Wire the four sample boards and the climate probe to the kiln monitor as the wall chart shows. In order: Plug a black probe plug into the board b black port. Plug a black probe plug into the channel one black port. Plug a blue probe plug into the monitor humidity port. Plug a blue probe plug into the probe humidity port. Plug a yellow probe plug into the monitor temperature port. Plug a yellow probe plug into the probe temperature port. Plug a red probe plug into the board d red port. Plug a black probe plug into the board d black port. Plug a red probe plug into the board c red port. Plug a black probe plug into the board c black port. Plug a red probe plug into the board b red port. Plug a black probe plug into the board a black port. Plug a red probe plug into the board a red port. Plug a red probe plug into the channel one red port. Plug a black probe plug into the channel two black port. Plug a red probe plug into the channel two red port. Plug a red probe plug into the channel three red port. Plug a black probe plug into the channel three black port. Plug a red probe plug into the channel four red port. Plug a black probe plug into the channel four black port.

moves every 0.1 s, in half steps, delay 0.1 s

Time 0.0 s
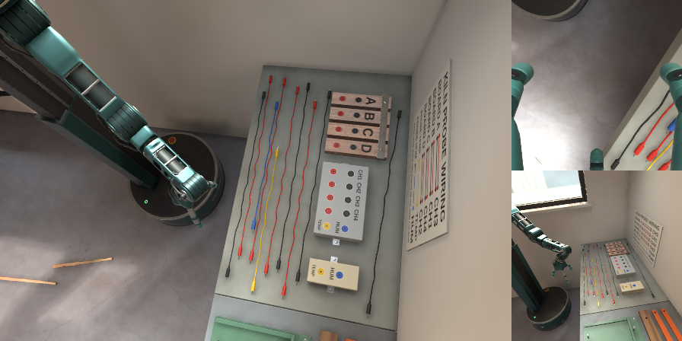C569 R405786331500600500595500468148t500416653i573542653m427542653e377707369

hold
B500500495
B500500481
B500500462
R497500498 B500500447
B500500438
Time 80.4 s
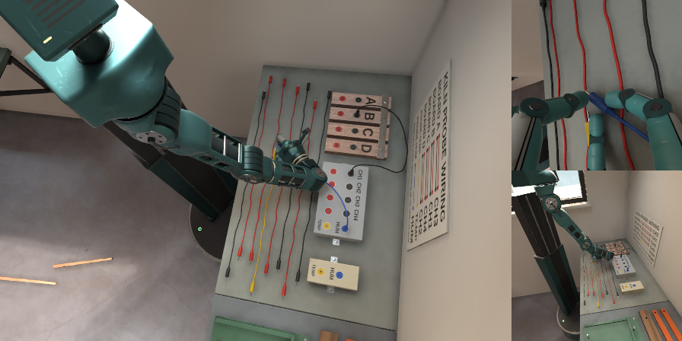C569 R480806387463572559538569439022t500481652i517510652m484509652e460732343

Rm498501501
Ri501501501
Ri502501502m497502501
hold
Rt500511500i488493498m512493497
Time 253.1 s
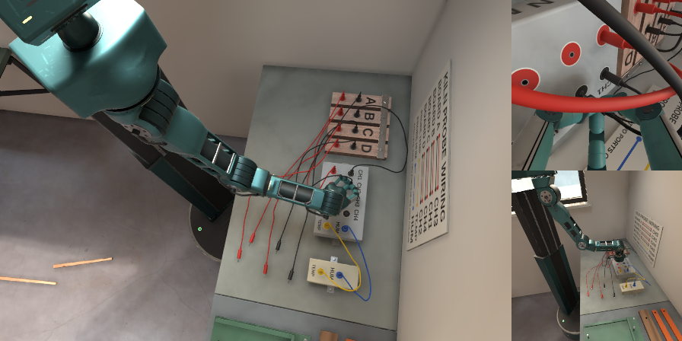C569 R536789340552564556559425531003t500495651i509505650m489506651e455725333

Rt500505497
Rt500508495
Rt500510494
R500506500t500512493
R500514500t500513492
R500522500
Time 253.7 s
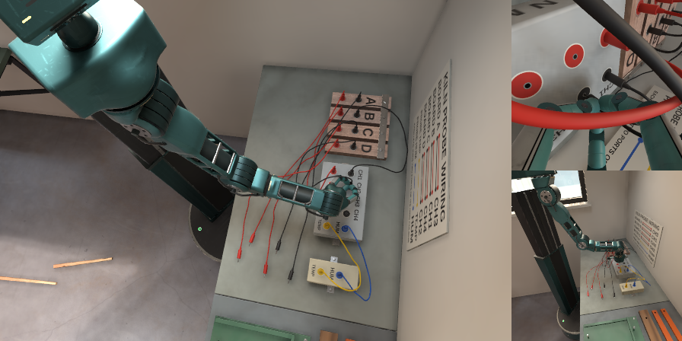C569 R536791340552564556558425531002t500496650i509505650m489506651e455725333

R500522500
R499522502t500501500
R499520502t500501500
hold
R499512502t500502499
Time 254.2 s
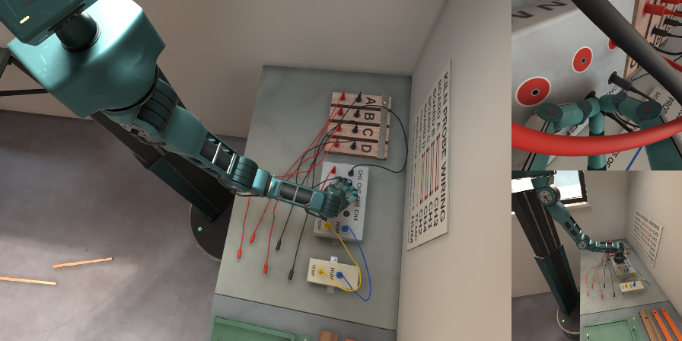C569 R535793340553564557558425531002t500496650i510505650m489506651e456724332

Rt500504499
Rt500505498
hold
Rt500501499i472484477m529483477
R499506502i490494494m511494494
R499500502t500499500i501500500m499500500
Rt500499500i501501500m499501500
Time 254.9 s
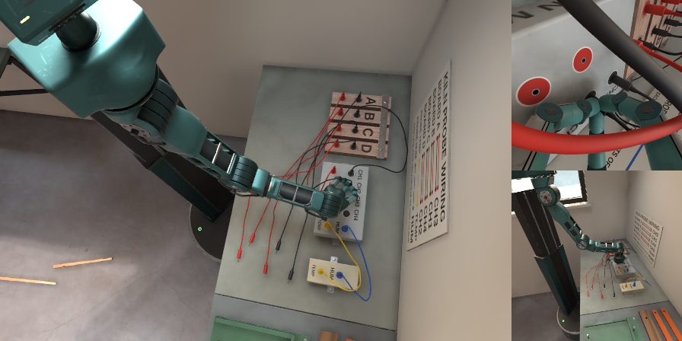C569 R535793340553564556558425531002t500496650i510506651m489506651e455724332

Rt500498500i502501500m498501500
Rt500497500i502501500m498501500
R500498500t500492500i505503500m495503500
R497492498t500489502i508505501m493504501
R491486491t500490502i506503501m494504501
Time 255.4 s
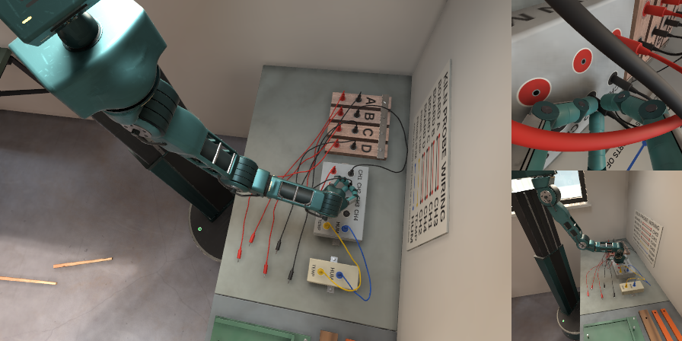C569 R535793340552564556559425531010t500491650i513507651m486508651e455725333

R484476484i502501502m498501501
R479464478m501499501
R472454471t500499500m502499500
R467448467497500500500
R465460470487492505500
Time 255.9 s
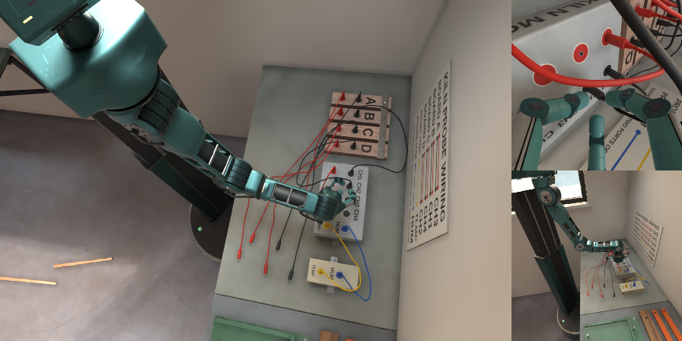C569 R531785335552565556559425532024t500481652i518510653m482510653e450727332

R458480473473486510500
R435500471463484518500
R412514465458486525500
R400522462459488527500
R397526462461492529500
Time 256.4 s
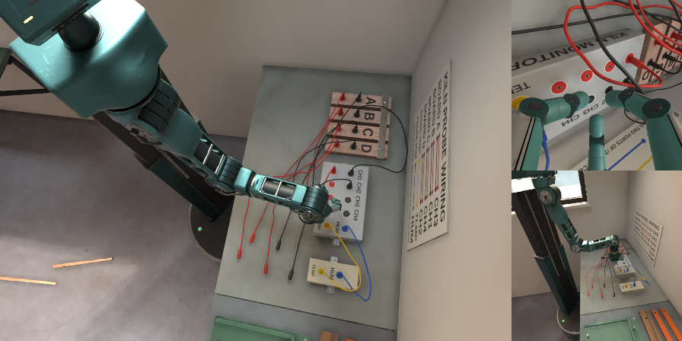C569 R514781326538583541562444555023t500481652i518510653m482510652e442729335

R395528461461494531500
R397528459463494532500
R398528461463494532500
R398526461461496534500
R397522459461494534500
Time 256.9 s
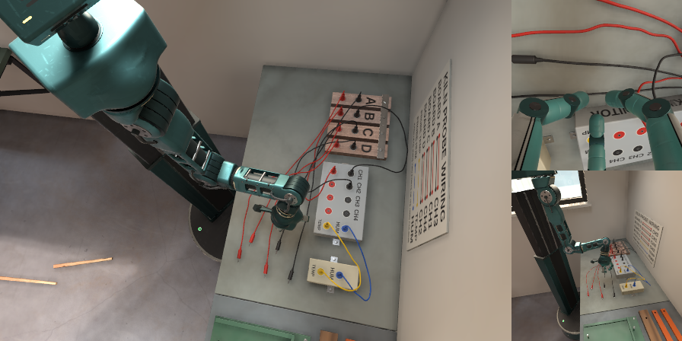C569 R486788314510599510568486572023t500481652i518510653m482510652e429731341

R394520460461492534500
R394518460461492534500
R395518461460490533500
R403518464460484533500
R415518465462478530500
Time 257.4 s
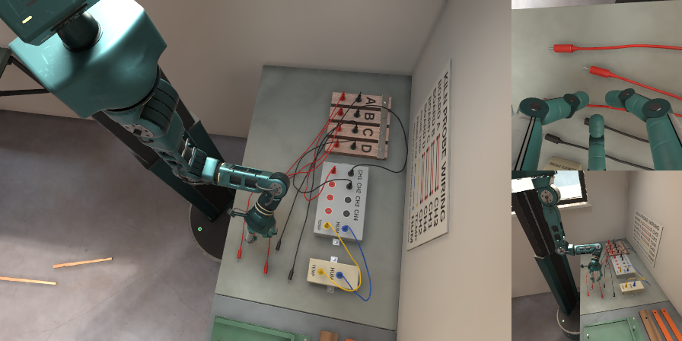C569 R456793302480595474560533573023t500481652i518510653m482510652e416731345

R445518471471478521500
R471518482481482513500
R490510490490490508500
hold
R502500501
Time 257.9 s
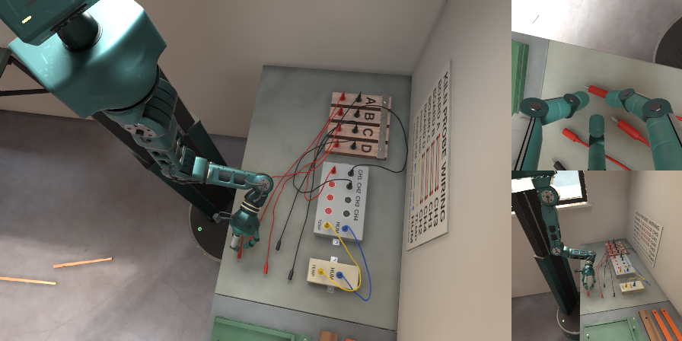C569 R443797294471581449540559570023t500481652i518510653m482510652e408731345

hold
R500502500499500502500
R496508492488496506500
R492516487478492511500
R491530484472492515500
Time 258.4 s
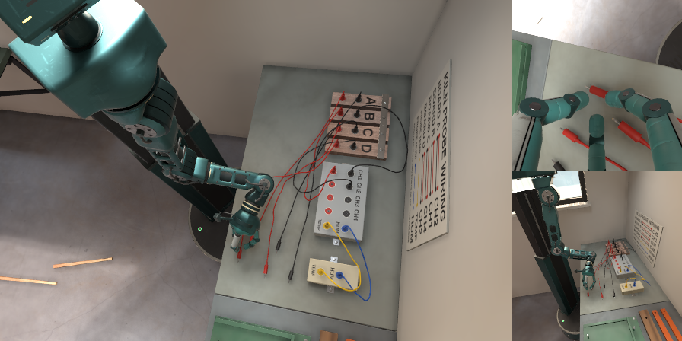C569 R442798294470578445538562568023t500481652i518510653m482510652e410731345

R493536485474492513500
R495534489484494509500
R496528495
R498518499
hold
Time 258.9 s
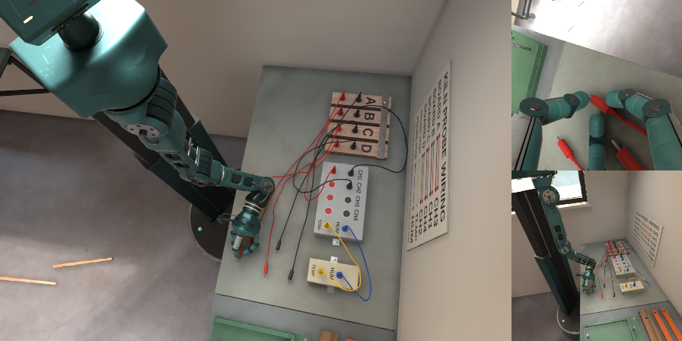C569 R441806290467564431528577558023t500481652i518510653m482510652e422732343

hold
hold
Rt500509500i491495500m509495500
Rt500511501i483490492m516491493
Rt500509500i486492492m513492493
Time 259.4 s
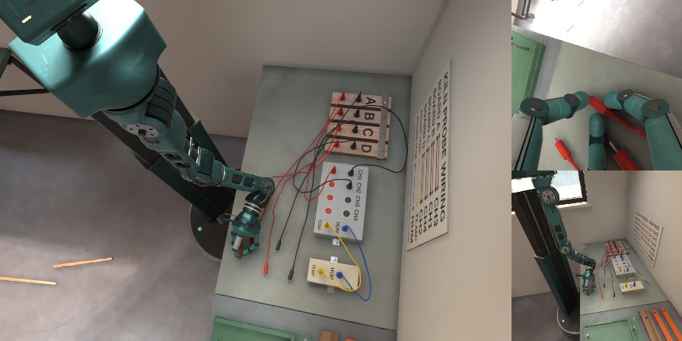C569 R441806290467564431528577558017t500483652i514508652m485509652e423732343

Ri489495493m511495494
Ri490496494m510495495
Ri490496495m510495495
Ri490496495m510495495
hold
